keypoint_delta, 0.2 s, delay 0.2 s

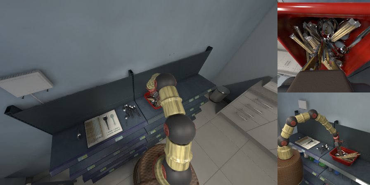R 227 884 678, 43 90 12, -55 15 82, 13. Base. Camera 957, 0 75 66, 100 0 0

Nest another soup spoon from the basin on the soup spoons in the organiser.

R499488495514490516520488509 B500500500
